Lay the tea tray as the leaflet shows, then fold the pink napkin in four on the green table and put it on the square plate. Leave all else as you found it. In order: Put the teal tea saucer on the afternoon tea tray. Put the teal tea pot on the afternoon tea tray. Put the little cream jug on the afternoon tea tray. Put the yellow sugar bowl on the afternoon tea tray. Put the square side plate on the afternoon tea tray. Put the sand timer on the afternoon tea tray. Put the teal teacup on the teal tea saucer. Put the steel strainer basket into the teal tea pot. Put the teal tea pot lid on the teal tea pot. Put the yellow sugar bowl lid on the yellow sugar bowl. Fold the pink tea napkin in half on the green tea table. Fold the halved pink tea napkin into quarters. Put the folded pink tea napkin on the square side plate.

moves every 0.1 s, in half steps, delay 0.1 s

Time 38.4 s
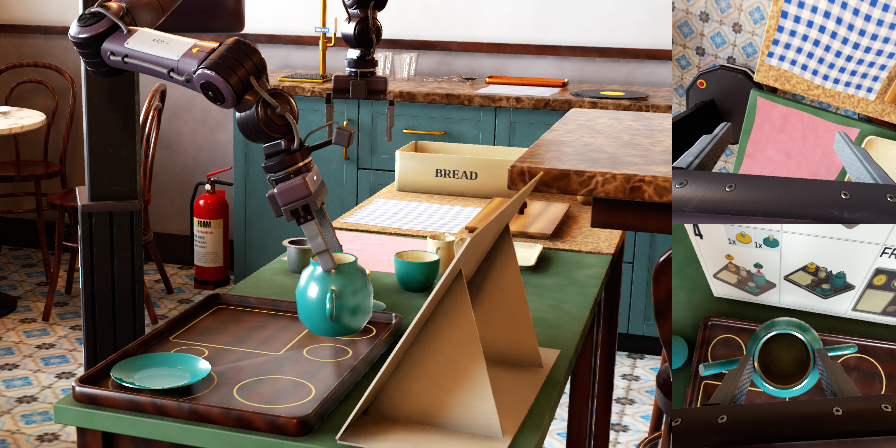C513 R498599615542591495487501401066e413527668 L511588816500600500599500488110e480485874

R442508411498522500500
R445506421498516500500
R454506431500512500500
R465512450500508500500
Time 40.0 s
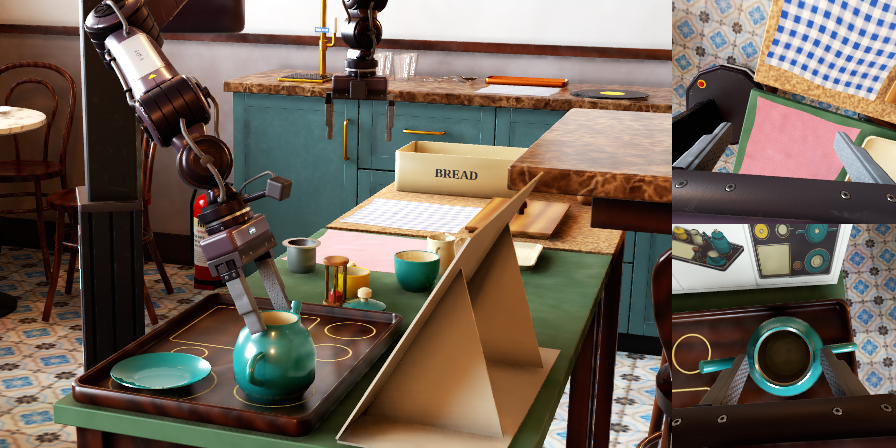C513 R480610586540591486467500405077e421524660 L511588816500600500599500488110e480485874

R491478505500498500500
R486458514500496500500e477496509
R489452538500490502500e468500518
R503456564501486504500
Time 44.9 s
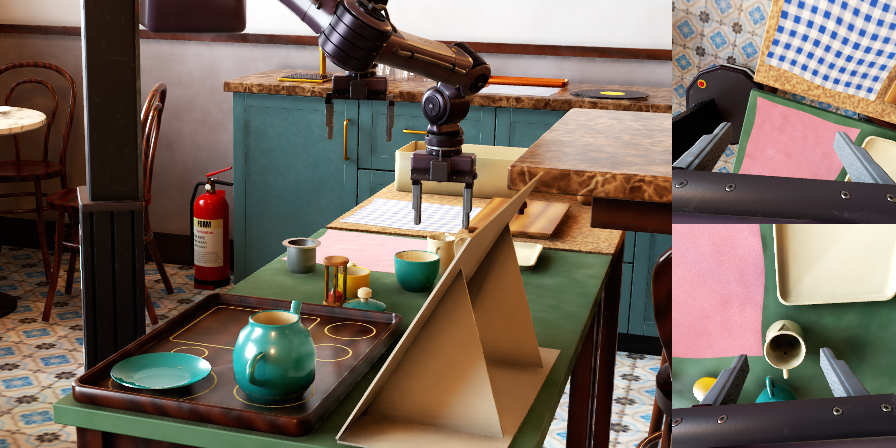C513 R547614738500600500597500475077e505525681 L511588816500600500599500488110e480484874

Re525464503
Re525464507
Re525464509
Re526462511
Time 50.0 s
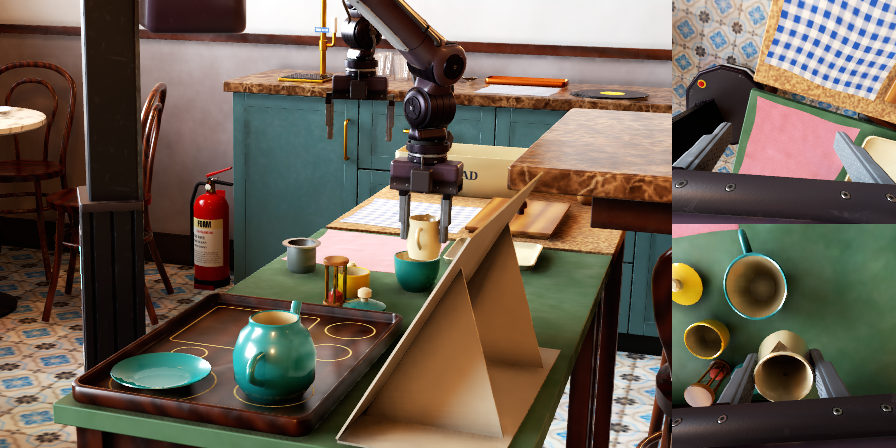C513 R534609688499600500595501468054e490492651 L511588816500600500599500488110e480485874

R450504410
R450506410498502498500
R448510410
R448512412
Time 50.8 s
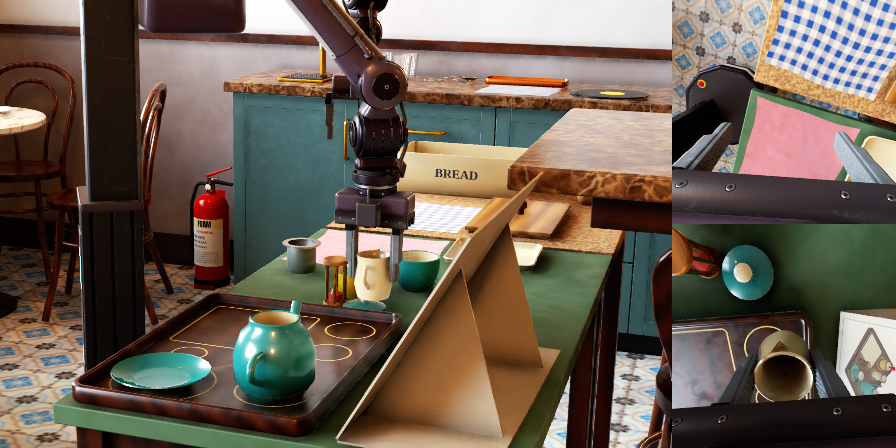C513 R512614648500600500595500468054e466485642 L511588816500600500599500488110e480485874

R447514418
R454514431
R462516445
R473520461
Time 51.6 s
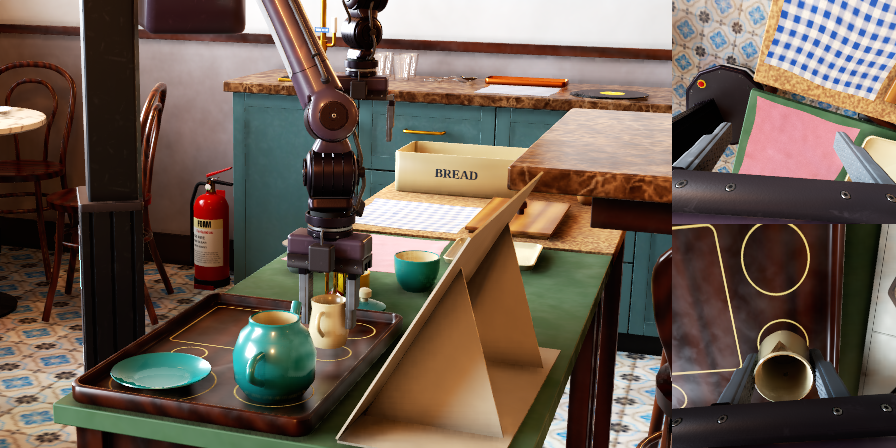C513 R497623623500600500595500468054e466486642 L512588816500600500599500488110e480485874

R496512501500502500513
hold
R498498502500500500500
hold
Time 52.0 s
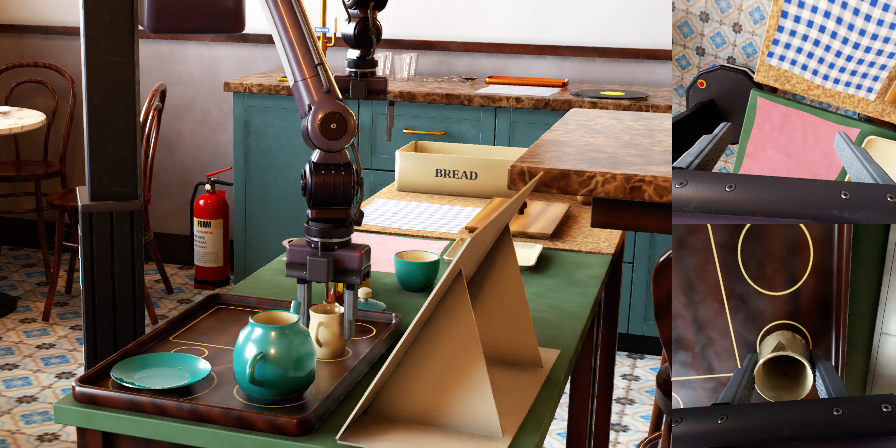C513 R497626623500600500594500467054e469488643 L511588816500600500599500488110e480485875

hold
hold
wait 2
R498480502
R498458502
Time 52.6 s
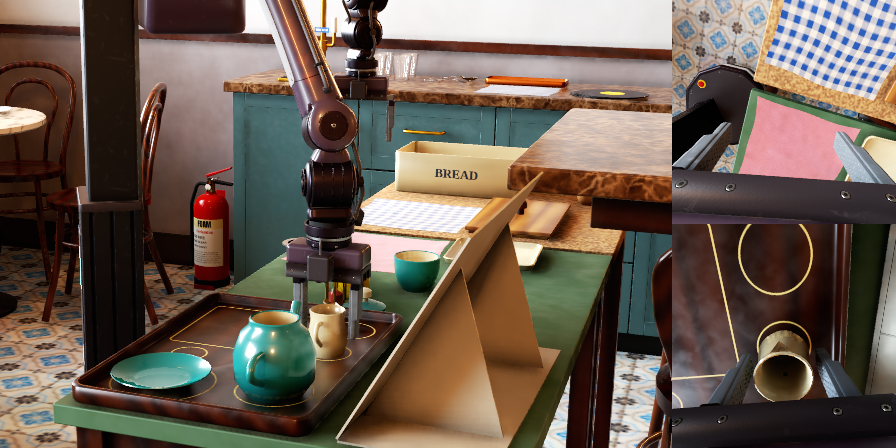C513 R497626623500600500594500467067e469488643 L511588816500600500599500488110e480485874

R497442504
R497438510500500500513
R501448536
R503466564
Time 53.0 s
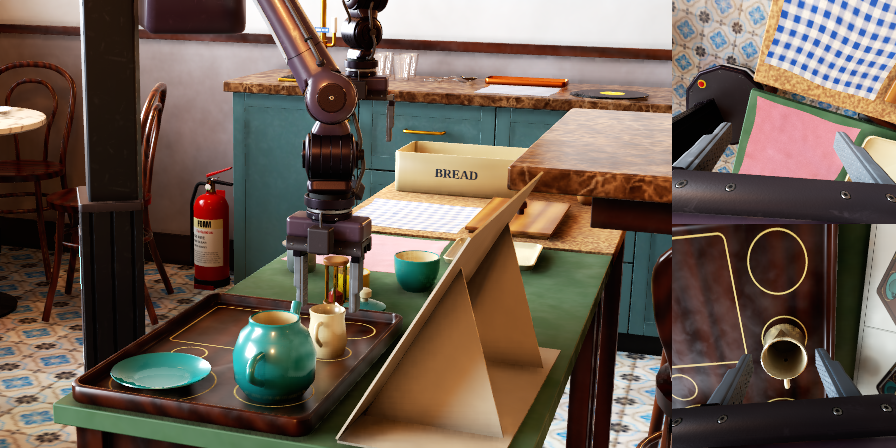C513 R497615624500600500594500467067e459482641 L511588816500600500599500488110e480485874

R506482586
R505492598
R502496603
R500496605
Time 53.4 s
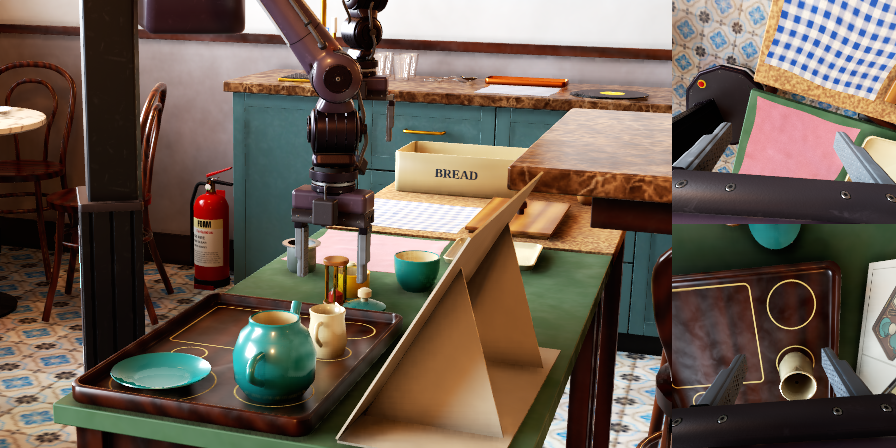C513 R498610642500600500594500467080e455479641 L512588816500600500599500488110e480485874

R500496605
R500494603
R502496603
R504498602
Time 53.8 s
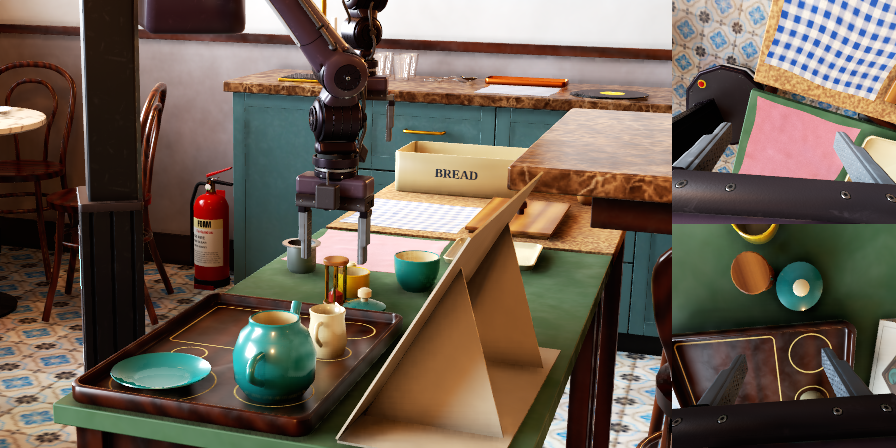C513 R499610665500600500594500467080e459481641 L511588816500600500599500488110e480485874

R507506600
R511516599
R518526592
R525534579
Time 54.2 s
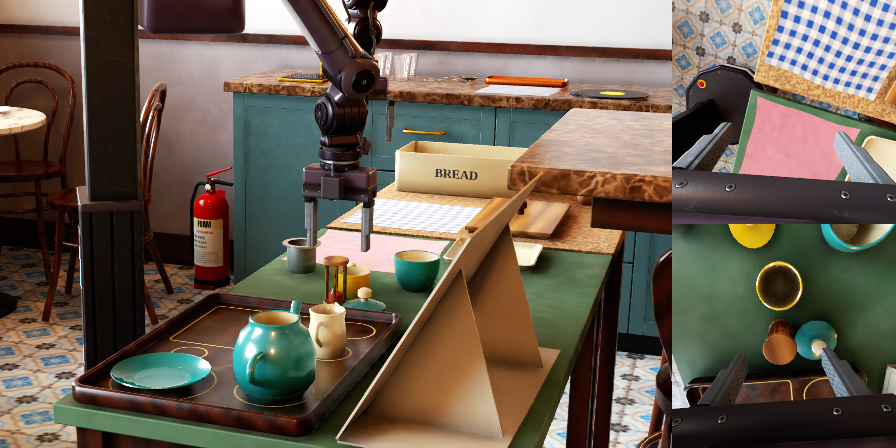C513 R501611687500600500594500467080e472488643 L511588816500600500599500488110e480485874

R524534559
R517526540
R507512519
hold
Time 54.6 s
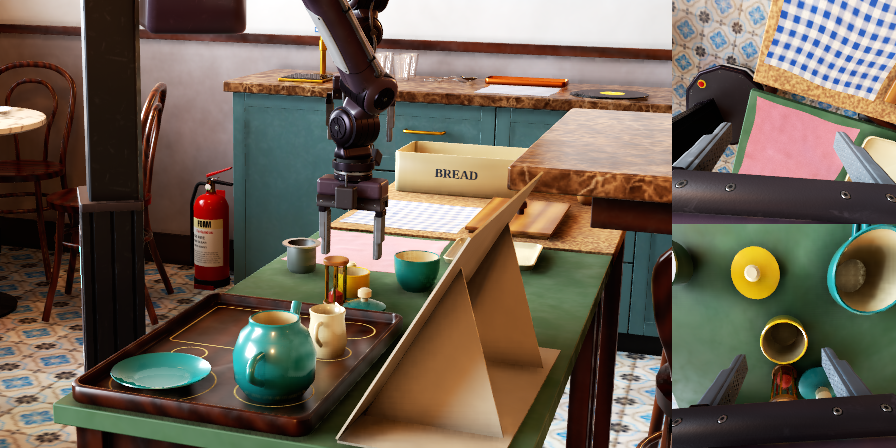C513 R507619701499600500594500467080e486497650 L512588816500600500599500488110e480485874

hold
hold
R498518502
R500538502e524516517
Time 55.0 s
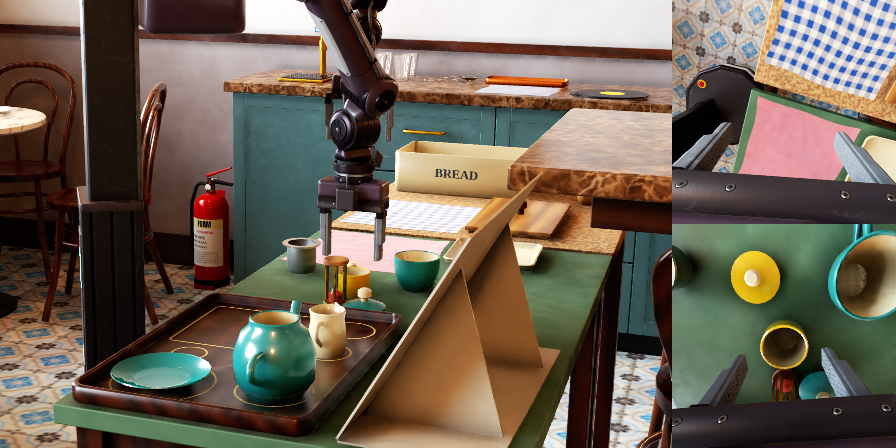C513 R507619701500600500594500467080e486497650 L511588816500600500599500488110e480485874

R498542500
R500534500
R496528501
R496520503
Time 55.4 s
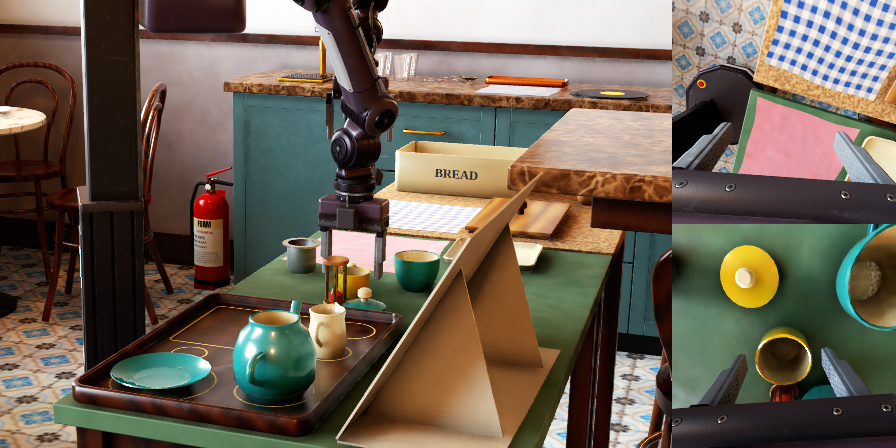C513 R507628701499600500594500467080e491501654 L512588816500600500599500488110e480485874

hold
R498500502
R498498500500500500460
R498500500500500500460
R498498500500500498460
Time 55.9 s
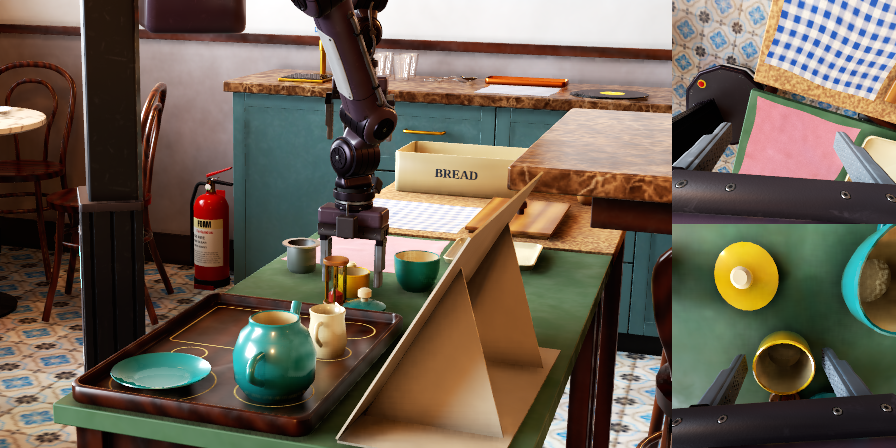C513 R507631701499600500594500467080e492503655 L511588816500600500599500488110e480485874

hold
hold
R498500500500500500460
R498500500500500500460
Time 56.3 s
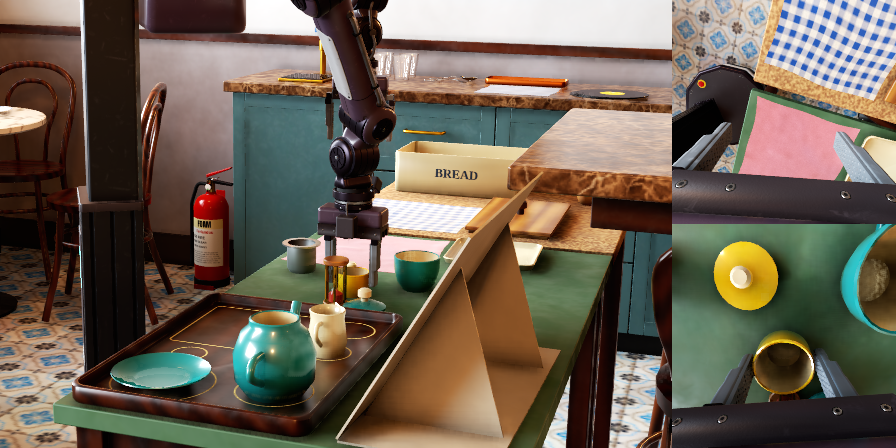C513 R507631701500600500594500467059e491503655 L511588816500600500599500488110e480485874

R498500500500500500490
R498500500500500500490
R498500500500500500490
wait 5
R500482500
R506464497
R522448487
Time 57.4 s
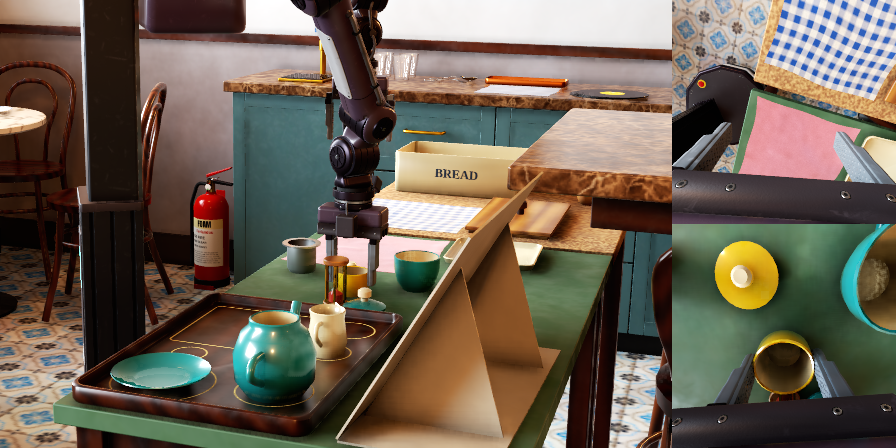C513 R507629701500600500595500467058e491502654 L512588816500600500599500488110e480485874

R537438475
R540434452
R535440431
R519456413
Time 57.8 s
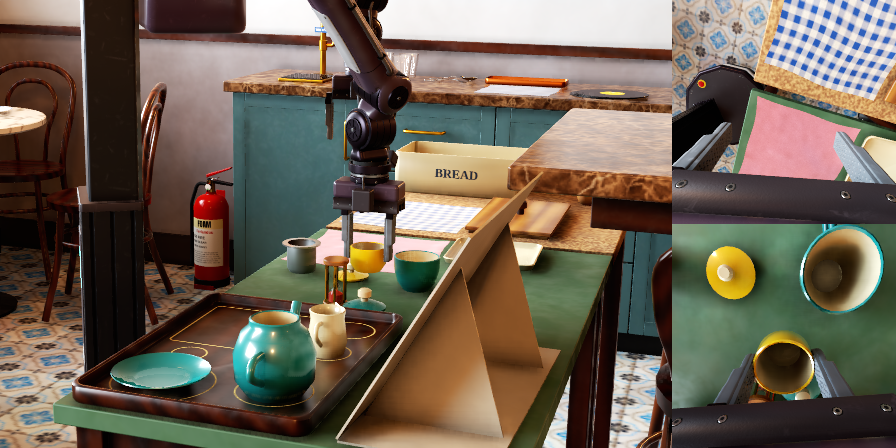C513 R514617694500600500595500467058e484495649 L511588816500600500599500488110e480485874

R499474401
R482490397
R468506399
R463518402
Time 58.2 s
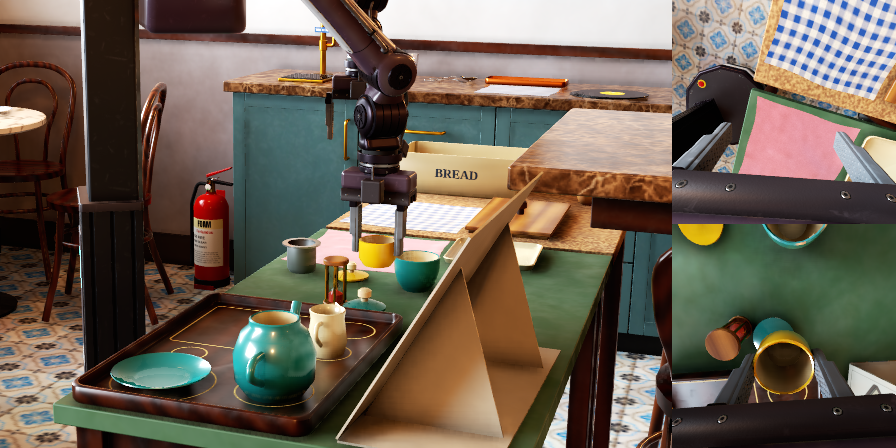C513 R515610673500600500594500467058e472487643 L511588816500600500599500488110e480485874

R461526408e477492495
R468534426e494502499
R474542443e512510502
R483542466
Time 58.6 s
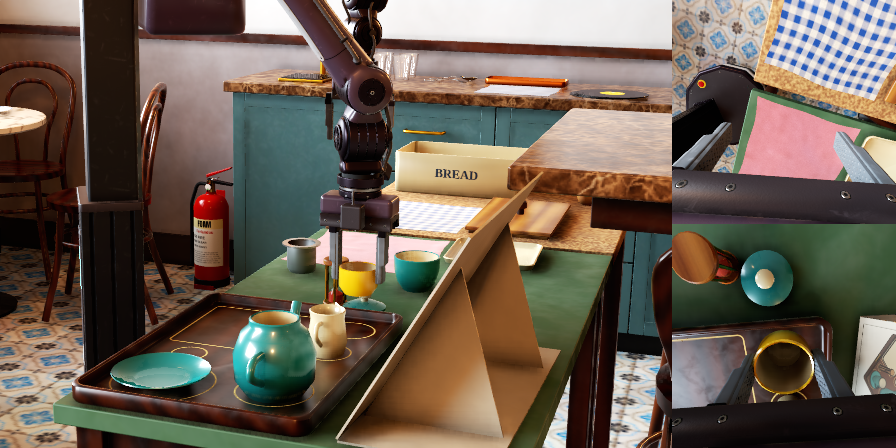C513 R508617653500600500595500467058e466485642 L511588816500600500599500488110e480485875

R490538483
R495530495
R496524501
R496516503
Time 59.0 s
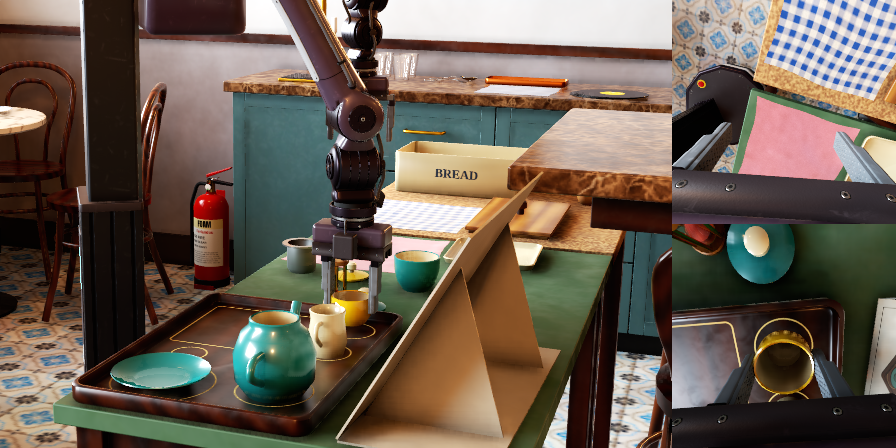C513 R505626647500600500595500467058e471489643 L512588816500600500599500488110e480485875

R496512501500500500513
hold
hold
hold
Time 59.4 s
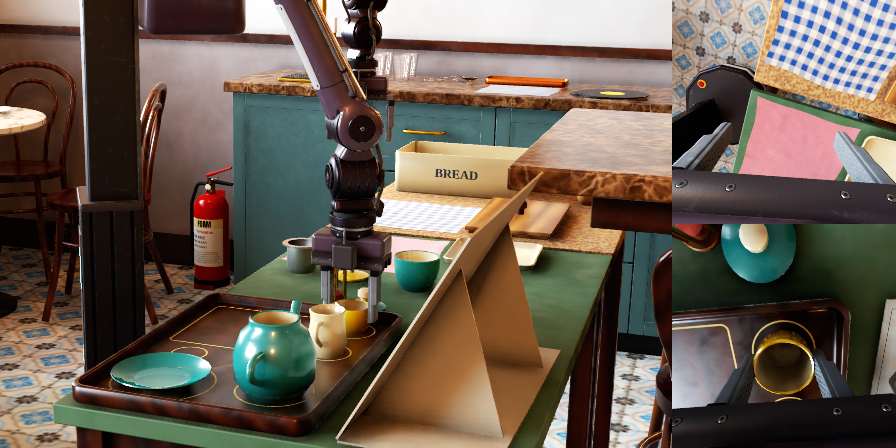C513 R505628647500600500595500467058e473490644 L511588816500600500599500488110e480485875

hold
hold
hold
hold
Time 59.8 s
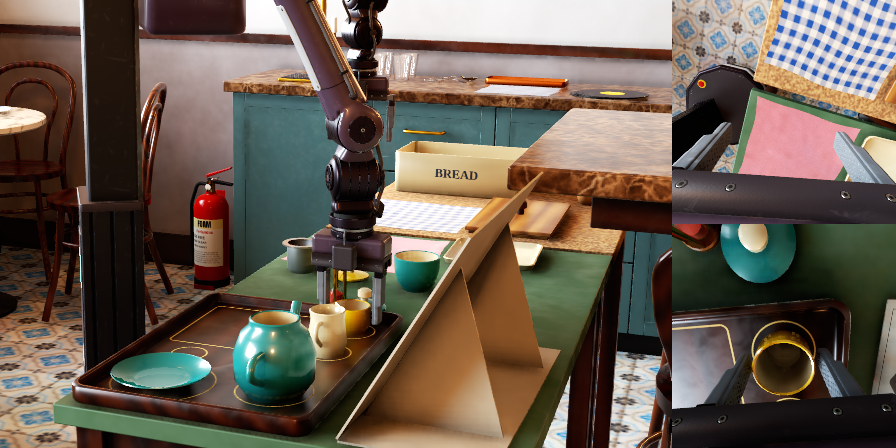C513 R505629647500600500595500467071e473491644 L512588816500600500599500488110e480485874

hold
R498478502
R500458502500500500460
R506450513500506500460
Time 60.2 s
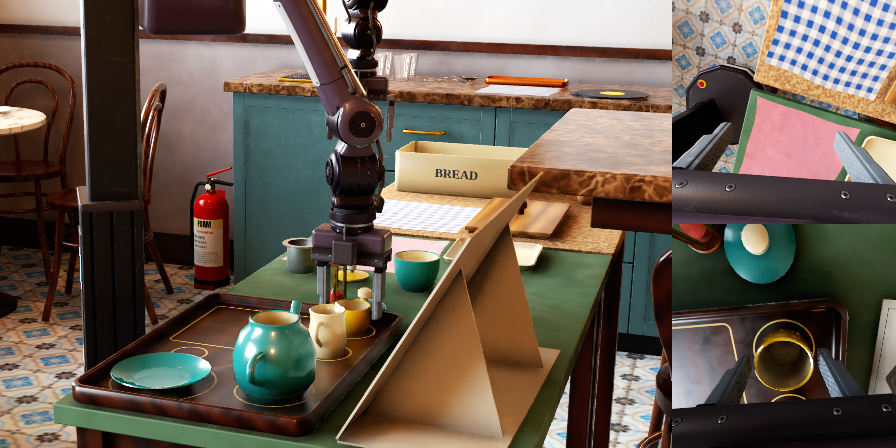C513 R505626648500600500595500467071e472489644 L512588816500600500599500488110e480485875

R516450528500514502460
R533462552501522506500
R548478574503528508500
R558488585505534507460
